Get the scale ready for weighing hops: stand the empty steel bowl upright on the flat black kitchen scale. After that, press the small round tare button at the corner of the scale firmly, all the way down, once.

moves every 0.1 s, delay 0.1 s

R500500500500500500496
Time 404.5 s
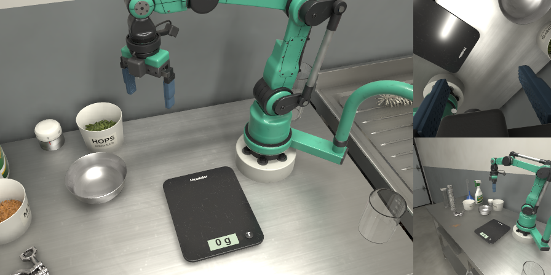C544 R474622402500600500413500550076

R497506498501500501500
R491514495502500503488
R486525491503500505500
R482534489503500506492
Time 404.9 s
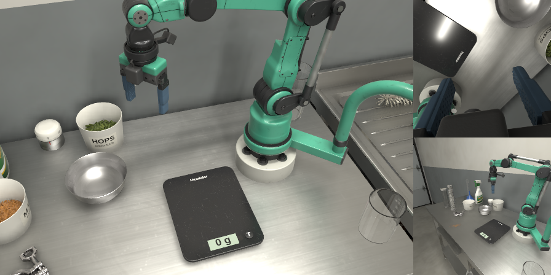C544 R470628400496600503413495550064

R480540489504500507500
R481541490505500508493
R483541490504500508500
R483541490504500508494
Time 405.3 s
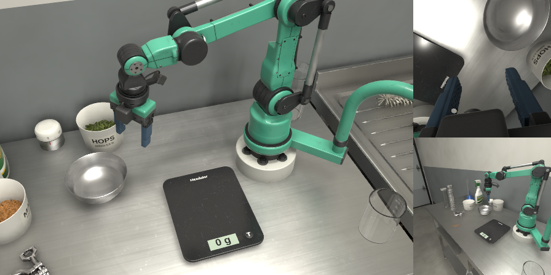C544 R462646395485598509415482549049

R485539492504500507500
R487536493504500506500
R491529495503500505500
R494521496
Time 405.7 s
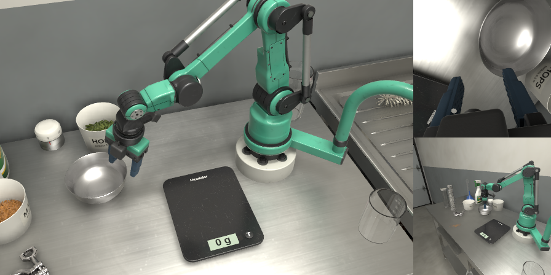C544 R457662392475596515417471548043

R497512498
hold
hold
R500501500500500500493
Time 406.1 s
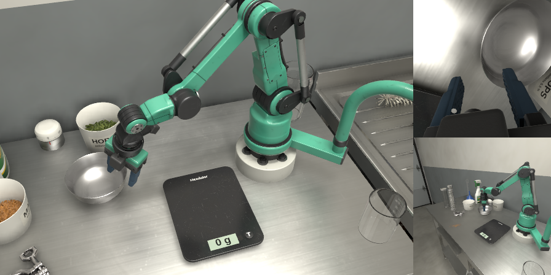C544 R456665392475596515417471548043

R497511502
R494520503500500500489
R493524504
R493524504500500500491
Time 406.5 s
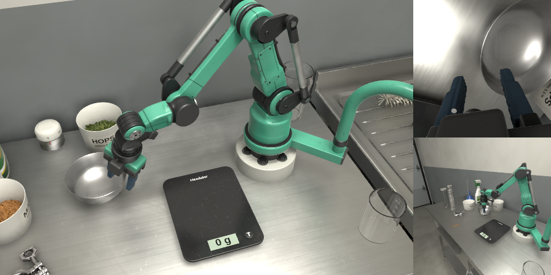C544 R454672393475596515417471548032

R494522503
R496517502
R498509502
hold
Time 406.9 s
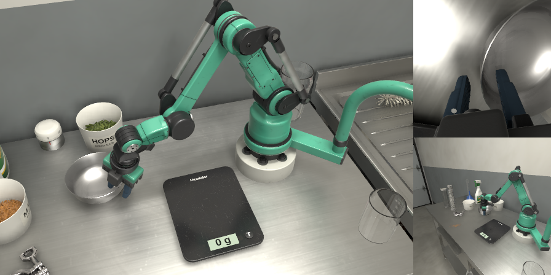C544 R452679394475596515417471548029

R500500500
R500500500500500500471
hold
hold
hold
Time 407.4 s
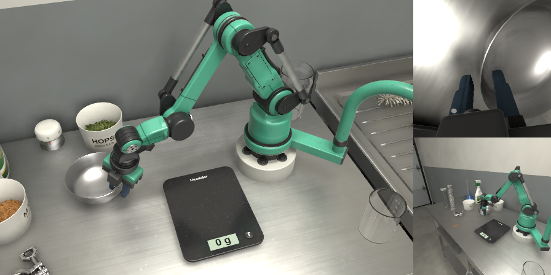C544 R452679394475596515417471548004

hold
hold
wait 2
R502488499
R505476499
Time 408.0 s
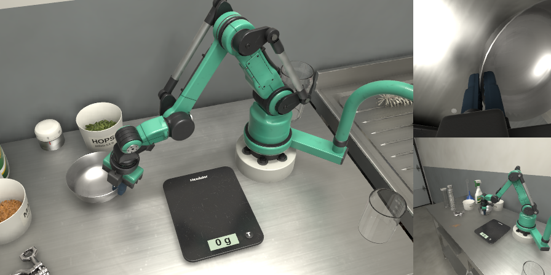C544 R452679394475596515417471548003

R508472498
R509473498
R506484499
hold
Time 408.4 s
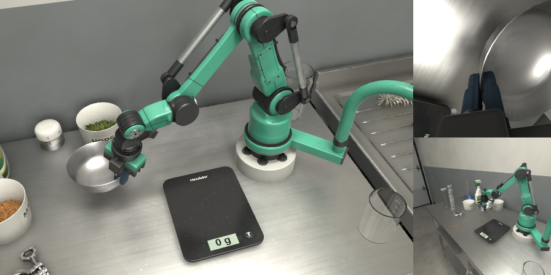C544 R455667393475596515417471548003

hold
R500500500
R502499499
R513499496
R526498493
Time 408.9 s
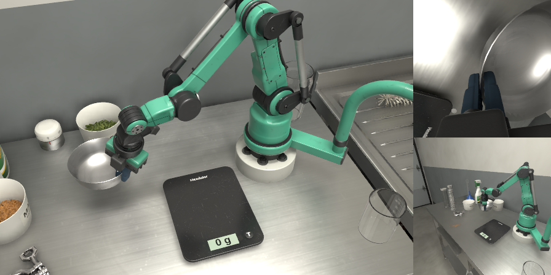C544 R456667393475596515417471548003

R537497491
R544497489
R547497488
R547498488
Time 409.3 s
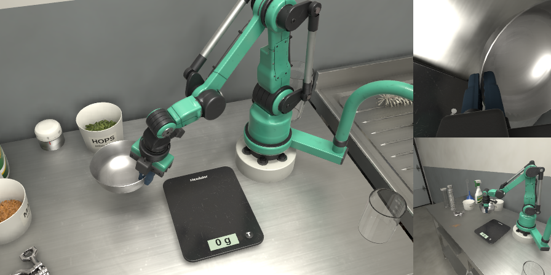C544 R473666388474596515417470548003

R548499489
R547500489
R547501488500500500500
R547504488
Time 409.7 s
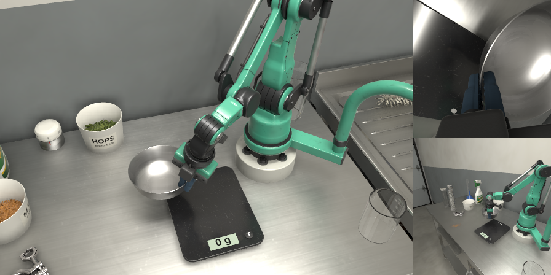C544 R494665384474596515417470548003

R544508489
R537512491
R525514494
R514515496
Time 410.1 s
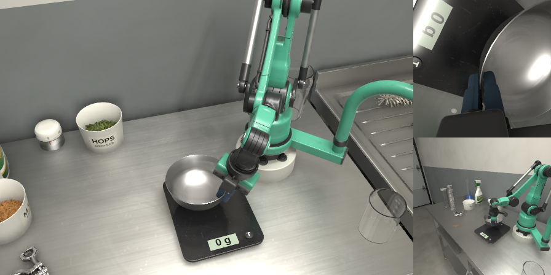C544 R511669379474595515417470548003

R506514498
R501511499
hold
R500502500500500500519
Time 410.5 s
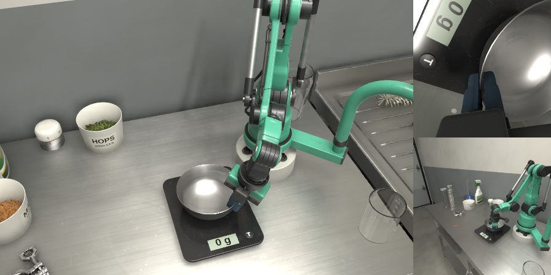C544 R513675378474596515417470548003

hold
hold
R500500500
hold
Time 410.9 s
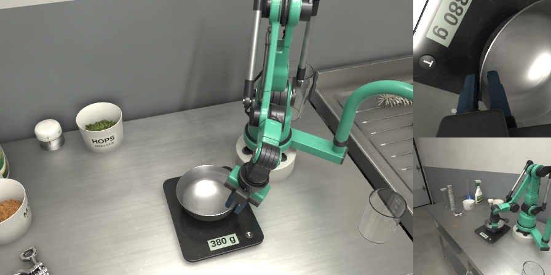C544 R514675379474596515417470548022

hold
hold
hold
R504487498
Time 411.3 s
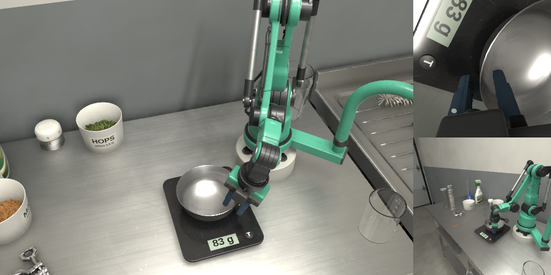C544 R514675378474596515417471548022

R508474495500500499500
R510474488497500494500
R512481482493500488500
R511493480491500485500
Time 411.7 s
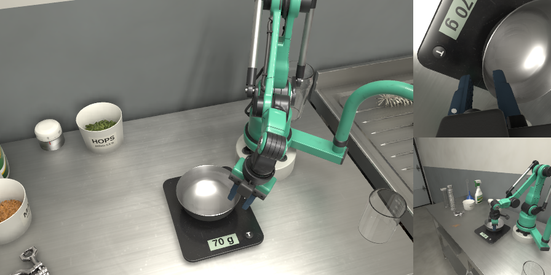C544 R517666375480597512416477549022

R509504481491500486477
R507511485494500490500
R505514489497500493500
R503509495498500497500
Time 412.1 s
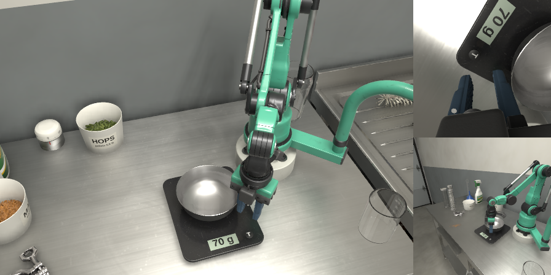C544 R521668367498600501413498550013

hold
hold
R500500500
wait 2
R500513500
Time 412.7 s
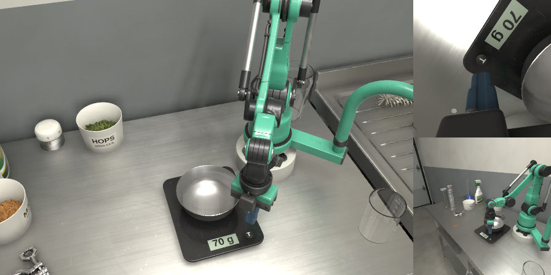C544 R521669367500600500413500550000

R500526500
R500526500
R500521500
R500515500
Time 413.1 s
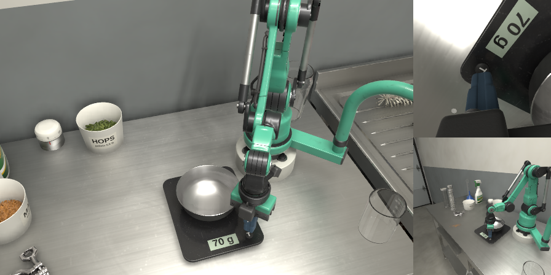C544 R521679367500600500413500550000

R500510500
R500507500
R500505500
R500501500500500500510
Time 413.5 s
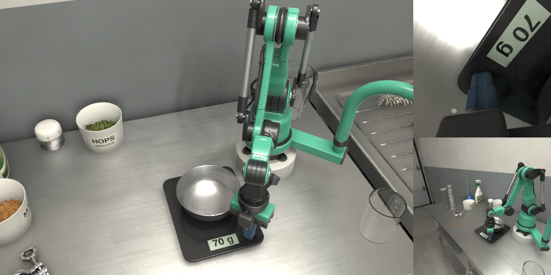C544 R521682367500600500413500550000

R500501500500500500505
hold
hold
hold
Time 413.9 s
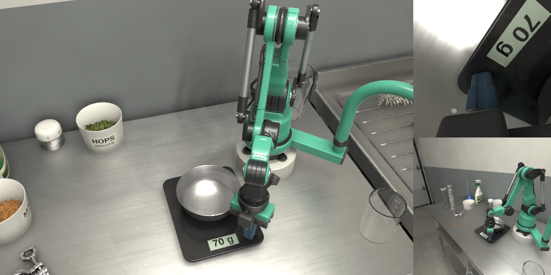C544 R521682367500600500413500550000

hold
R500487500
R500472500
R500462500
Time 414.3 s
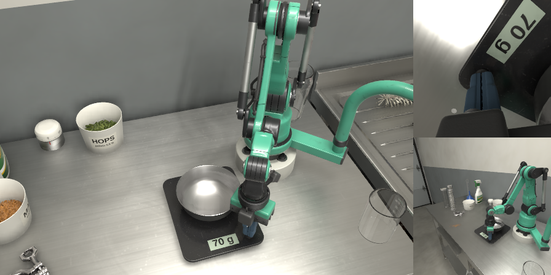C544 R521676367500600500413500550000

R500454500500500500530
R500451500
R500452500500500500540
R500453500500500500540
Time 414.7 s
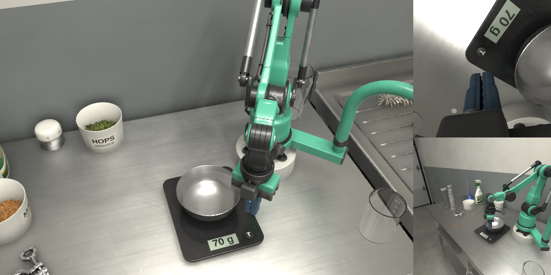C544 R521656366500600500413500550022

R500457500500500500540
R500465500500500500535
R500476500
R500487500
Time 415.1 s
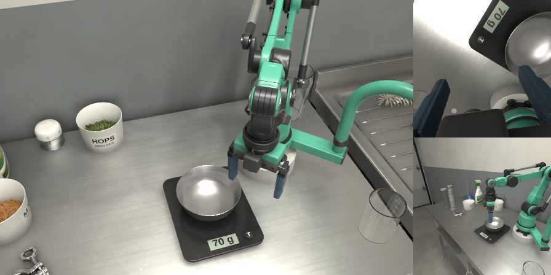C544 R521641367500600500413500550076

R500496500
hold
R500500500
hold
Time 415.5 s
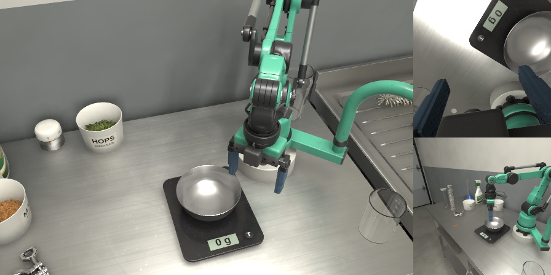C544 R521640367500600500413500550076

hold
hold
hold
hold
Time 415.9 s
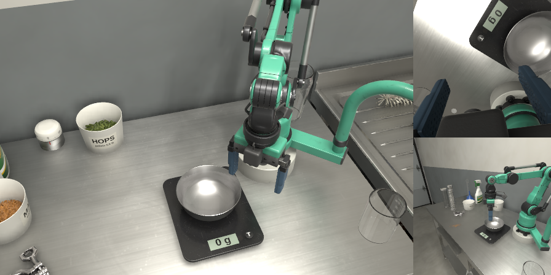C544 R521640367500600500413500550076

hold
hold
hold
hold
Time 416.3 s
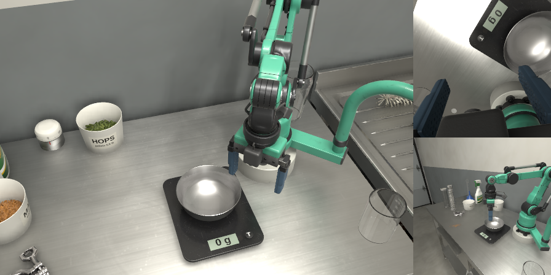C544 R521640367500600500413500550076

done
